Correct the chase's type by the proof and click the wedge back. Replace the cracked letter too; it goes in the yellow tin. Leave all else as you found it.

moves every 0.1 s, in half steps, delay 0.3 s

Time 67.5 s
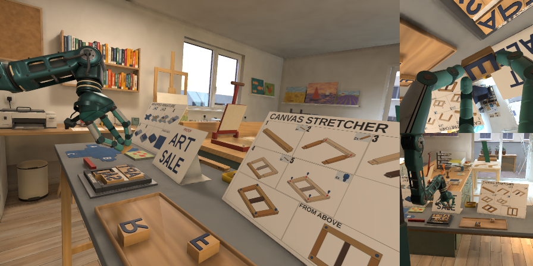C508 R447531396555582516541457580037t500488654i548528654m489506653e364491374

R484498524480466506500
R484498524483466508500
R486498523483466508500
R486498521483466510500
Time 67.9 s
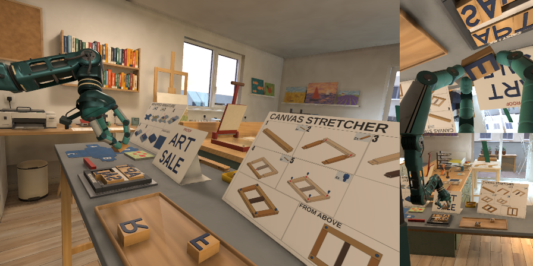C508 R444531401549586517520470593037t500488654i548528654m489506653e364491374

R486498521483464510500
R486500521483466512500
R486500521483466514500
R488498523483466514500
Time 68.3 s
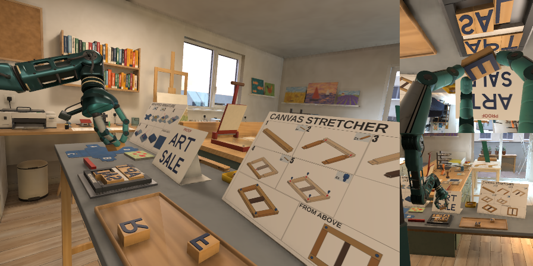C508 R440531406539590517497483598037t500488654i548528654m489506653e365491376

R488498521485466513500
R488500519487470513500
R493500513491480509500
hold
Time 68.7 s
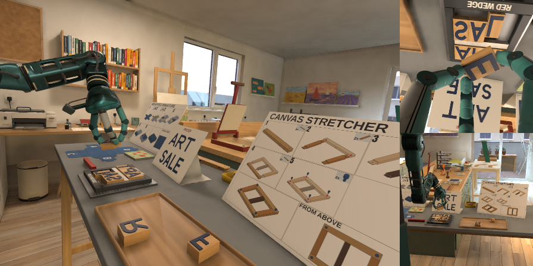C508 R437531410527595514474494596037t500488654i548528654m489506653e367491379

hold
hold
R495500509495488507500
R490498517489474513500
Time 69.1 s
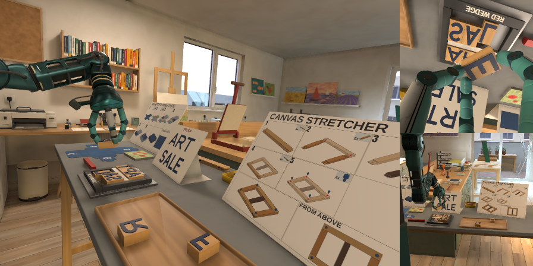C508 R435531413519598510460498592037t500488654i548528654m489506653e369490381

R486498521487466515500
R486500521487464515500
R486502523489464513500
R486502523491464511500
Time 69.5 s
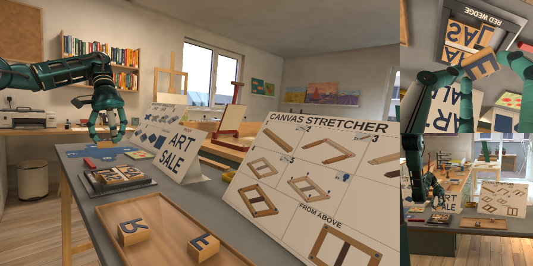C508 R434531414514599508452499588037t500488654i548528654m489506653e370490382

R484504524493462509500
R484506522497460506500
R484512522498460502500
R482520524500462500500
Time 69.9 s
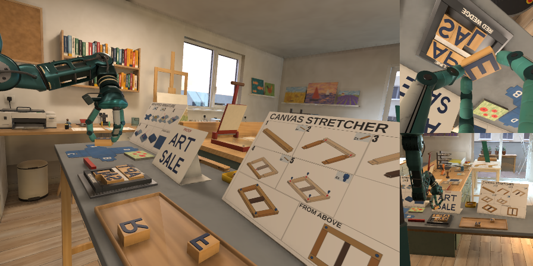C508 R431531419503600502431501573037t500488654i548528654m489506653e372489385

R484540522500466500500
R488558517500470500500
R493562509500482500500
R496554504
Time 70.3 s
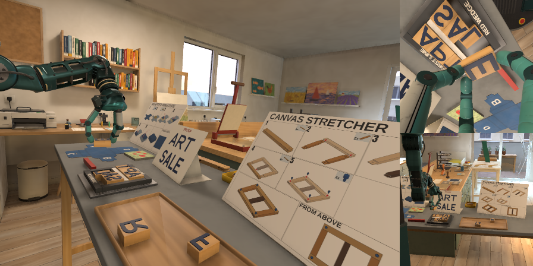C508 R428534424500600500414500550037t500488654i548528654m489506653e370490384

R500532500
hold
R500500500
hold
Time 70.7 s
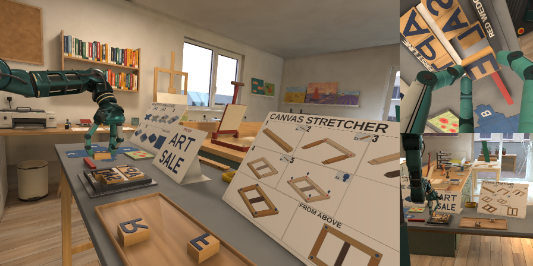C508 R426546426500600499407500538037t500488654i548528654m489506653e367490382

R500502500
R500514500500498500500
R498526500
R498534500502498500500
R498532498502498500500
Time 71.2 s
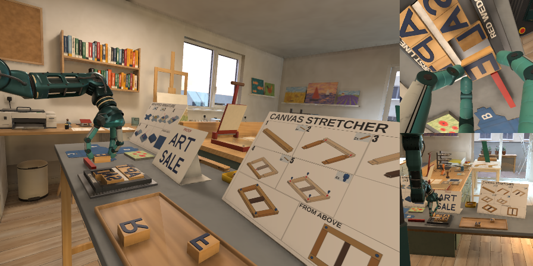C508 R426547426500600500407500538037t500488654i548528654m489506653e367491382

R502520496
R505506493
hold
R502500498
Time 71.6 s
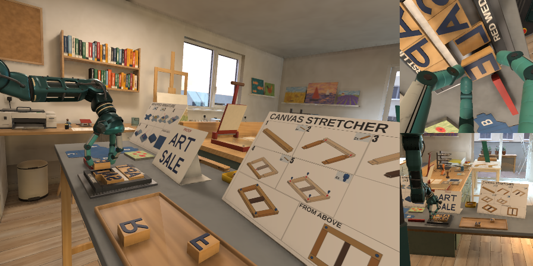C508 R425553426500600500407500536037t500488654i548528654m489506653e367491381

R500506498
R500510500
R500514500
R502514500
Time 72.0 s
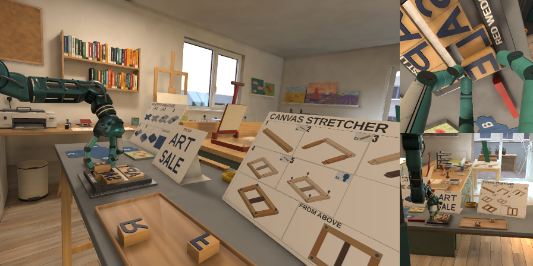C508 R426554425500600501407500536037t500488654i548528654m489506653e367491381

R500516500
R500514500
R500510500
hold
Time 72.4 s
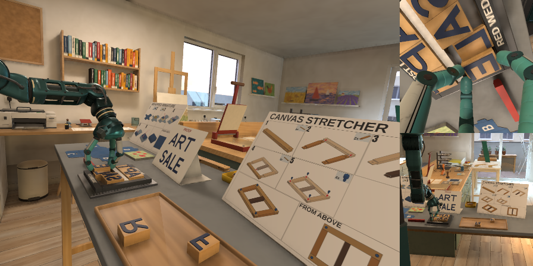C508 R426557425500600501407500536037t500488654i548528654m489506653e367491381

Rt500500498m501500499
Rt500500497
Rt500498498i508505500m502499498
Rt500497499i512507499
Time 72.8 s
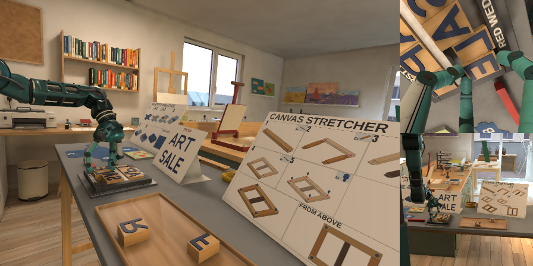C508 R426559425500600500407500536037t500488654i549528653m489506653e367490382

Rt500497501i514508498m503498498
Rt500496504i514508497m502499499
Rt500501503i510506498m500500501
Rt500504502i499500501m499501501
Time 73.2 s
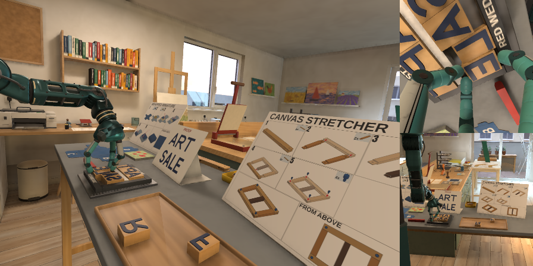C508 R426559426500600500407500536041t500486651i552530653m490506652e368490382

Rt500503502i493496502
hold
Rt500498500i494497501
Rt500495499i497498501
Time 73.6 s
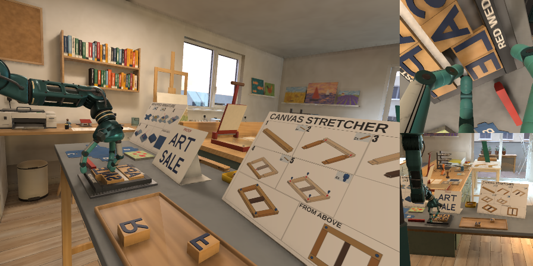C508 R426559425500600501407500536050t500487654i566538651m490505652e367491382

Rt500493499i494497501
Rt500493499i492495502
Rt500493499i490494502
R502496502i489494502
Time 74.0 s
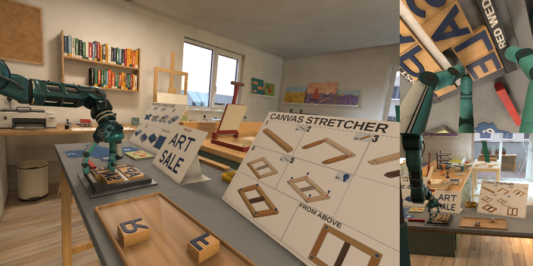C508 R426559425500600500407500536045t500488654i559534653m490506652e367491382

R502480502t500498501i488493501
R504462504500500500500t500504502
R504458500498506502500t500506501i499499499
R506462497498514502500i507504498
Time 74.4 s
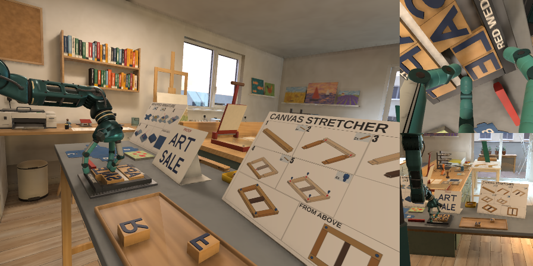C508 R425559425500600500407500536048t500481652i557533654m490506652e367491382

R508474495498522502500t500503499i510506498
R511484493496528502500t500502499
R513492493496530504500i505503499
R515496493496532504500
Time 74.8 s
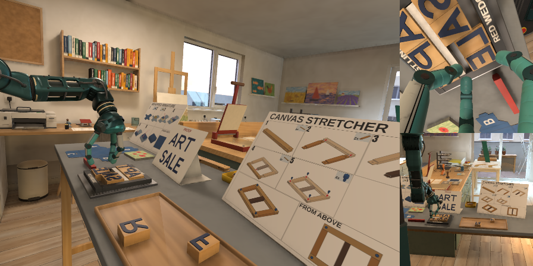C508 R426551425499600500409499540039t500486653i550529654m490506652e368490382

R516498495496534502500
R515500493494534503500
R513500493494534503500
R515500493494536503500
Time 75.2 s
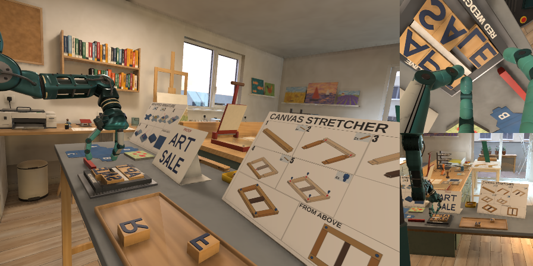C508 R429549424497600498419498559044t500487653i557533653m490506652e372489386

R515500493494536503500
R515502493494536503500
R515502493494536503500
R515500493492536503500
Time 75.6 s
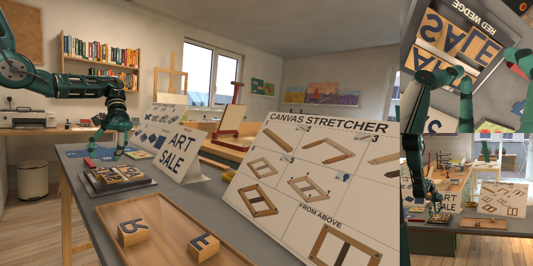C508 R432549422494600496437500577044t500487653i558533652m490506652e378487391

R515500493492536503500
R514500495494534501500
R514502495494530501500
R512502495494526501500
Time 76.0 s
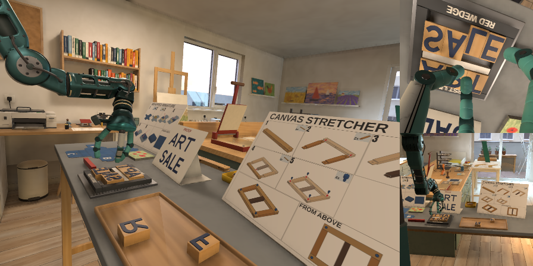C508 R435549420491599493459503591044t500487653i558533652m490506652e385484396

R508500495496518500500
R504498498498510500500
hold
R500500500500502500500
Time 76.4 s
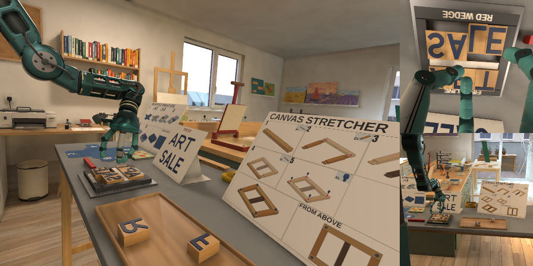C508 R438549419489599491480507598044t500487653i558533652m490506652e392480400

hold
hold
Rt500497500i491495500m494503499
Ri486492501
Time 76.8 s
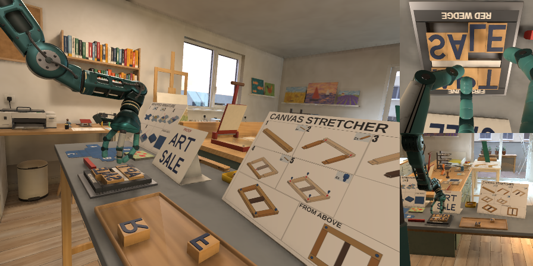C508 R438549419488599491485507599044t500487653i558533652m490506652e393479400

Ri490494502m490506503
Ri492495502m488507504
Ri492496502m487507504
Ri491495501m489506502
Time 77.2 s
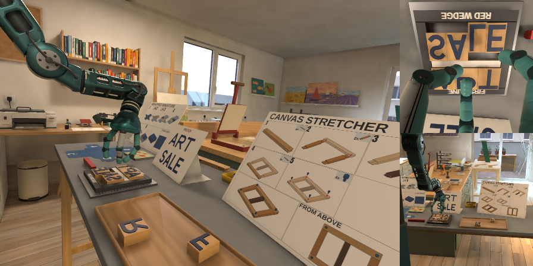C508 R438549419488599491485507599042t500485652i549528653m486508651e393479400

Ri491495501m490506501
Ri491495500m490506500
Ri491495500m490506500
Ri491495500m490506500
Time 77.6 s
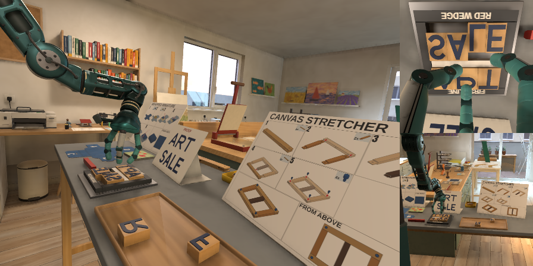C508 R438549419488599491485507599046t500484653i540523655m472516655e393479400

Ri491495500m490506500
Ri491495499m490506499
R500502500i490494499m491505499
R502514500500500502500i490494498m491505498
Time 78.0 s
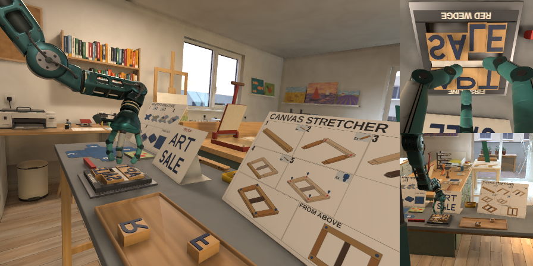C508 R438549419488599491485507599047t500484653i530517655m461523656e393479400

R502526500i490495498m491505498
R502532500m492505498
R500530500498500500500
R500516500
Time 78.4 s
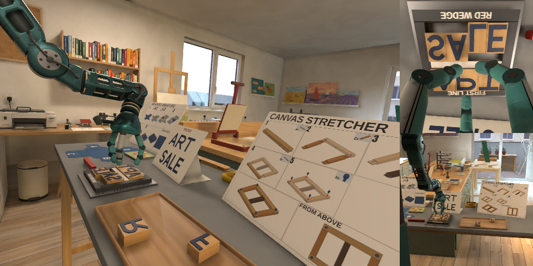C508 R438551419488599491485507599047t500484653i519511654m450529654e394478401

R498506500
R493500495
R487500489
R483500486500500502500
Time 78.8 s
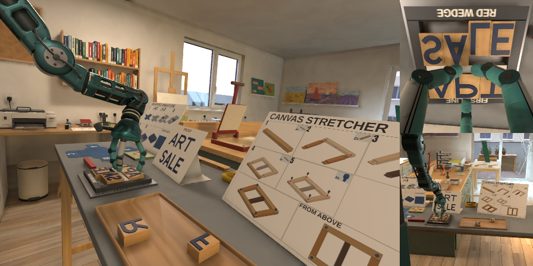C508 R438556419487599490485508599048t500484653i514508653m444532653e396476403

R483500486
R483500486498500502500m502499500
R485500487m503498500
R489500493m504497500
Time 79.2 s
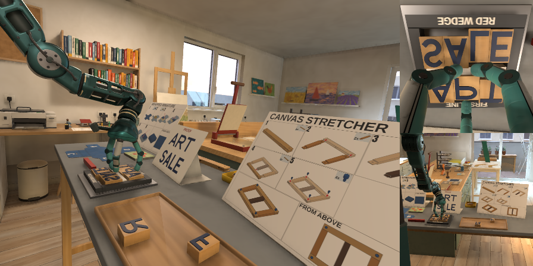C508 R436556417487599490485508599049t500484653i514508653m442533653e393478400

Rm506496500
R504502504502500498500m509495500
R511502507504500496500m511494501
R511502507505500493500m511494501
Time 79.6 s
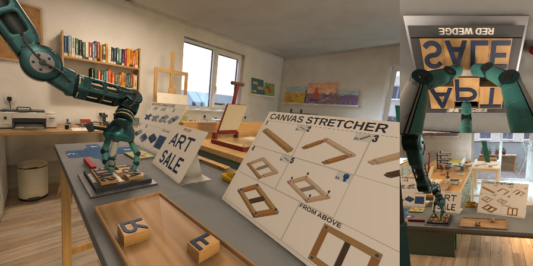C508 R434556415486599490485508598050t500484653i514508653m441534652e390481398

R507504505507500491500m507496502
R502506502509500489500m501499502
R500506502507500489500m497502501
R507506505505500491500m491505500
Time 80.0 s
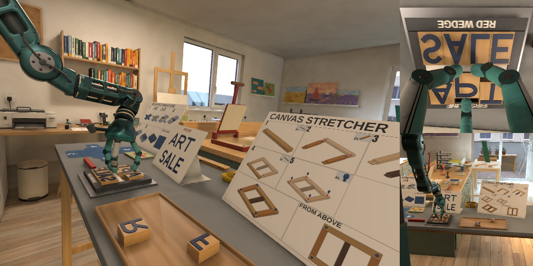C508 R436556417490599493485506599044t500484653i514508653m449529652e390481398

R513504511504500496500t500499500m493504499
R519502514504500498500m496502499
R519502514
R511502509502500498500
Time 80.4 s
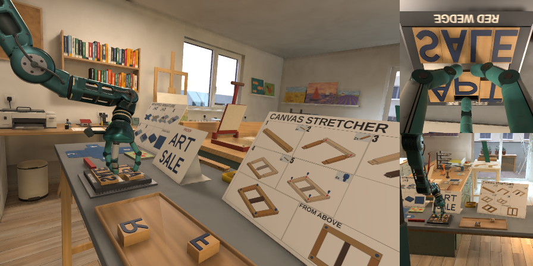C508 R437558418496600497485502599047t500485652i514508653m445532654e387483396

R504500504
R498502498502500498500i499500499
R496506496502500496500
R496510496504500496500t500501501
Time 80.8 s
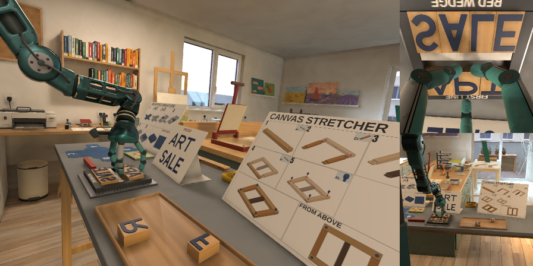C508 R439558420498600499485501599049t500484652i514508653m443533653e390481397

R498510498
R498508498t500501500i501500501
Rt500500499m501500499
R500502498500500500500
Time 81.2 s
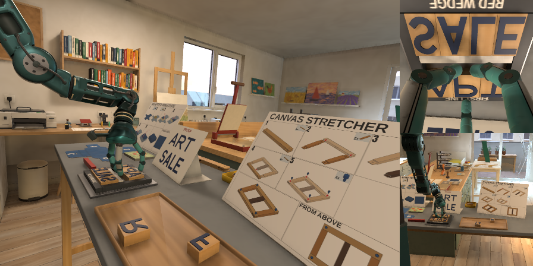C508 R439559419500600501485499599048t500484653i513508652m443533653e388482396

R500502500t500499500
Rm502499500
R498500498502500498500m503498501
R498500498504500496500
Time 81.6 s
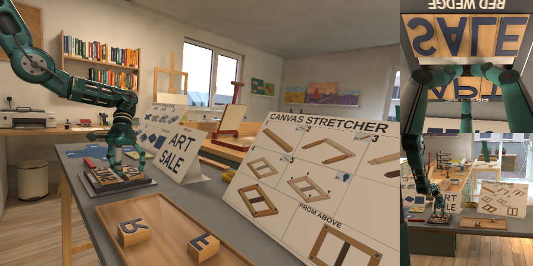C508 R439560419501600501485499599049t500485652i514508653m443533652e387483395

Rm503498502
Rm504498502
hold
Rm505497501
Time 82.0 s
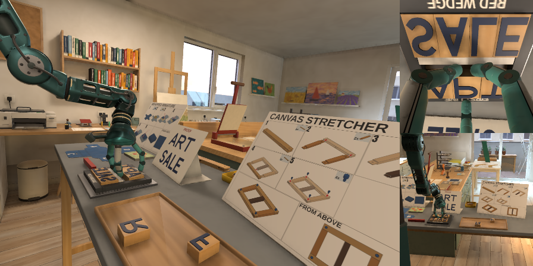C508 R439560419503600503485498599049t500484653i514508653m443533652e386484394

R500500498500500498500m504497500
R498500498502500498500m504498499
R498500498504500496500m502499499
Rm501500498
Rm498501499
